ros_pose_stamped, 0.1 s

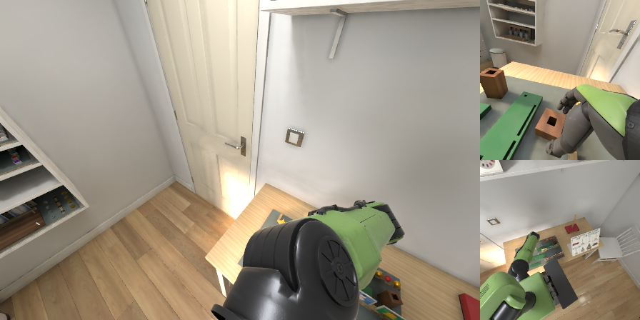R 61 -514 39, 10 36 -93, 96 -27 0, 64, tips 15 7 124, 23 86 126, 6 86 125, -10 40 66. Base. Head -60 39. Camera 93 -75 837, 39 -68 -63, -87 -50 0
pose: {position: {x: 0.0607, y: -0.5136, z: 0.0390}, orientation: {x: -0.783, y: -0.593, z: -0.150, w: 0.116}}
gripper: {position: 0.0643}
thumb: {thumb_x: 0.0155, thumb_y: 0.0068, thumb_z: 0.1243}
index: {index_x: 0.0235, index_y: 0.0861, index_z: 0.1256}
middle: {middle_x: 0.0061, middle_y: 0.0861, middle_z: 0.1253}
ring: {ring_x: -0.0097, ring_y: 0.0401, ring_z: 0.0659}
base: {forward: 0.0000, left: 0.0000, turn_left: 0.000}
head: {pan: -1.053, tilt: 0.677}

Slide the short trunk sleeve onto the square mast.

pose: {position: {x: 0.0616, y: -0.5122, z: 0.0311}, orientation: {x: -0.787, y: -0.592, z: -0.138, w: 0.104}}
gripper: {position: 0.0639}
thumb: {thumb_x: 0.0147, thumb_y: 0.0073, thumb_z: 0.1249}
index: {index_x: 0.0235, index_y: 0.0863, index_z: 0.1256}
middle: {middle_x: 0.0061, middle_y: 0.0863, middle_z: 0.1253}
ring: {ring_x: -0.0097, ring_y: 0.0401, ring_z: 0.0660}
head: {pan: -1.051, tilt: 0.677}
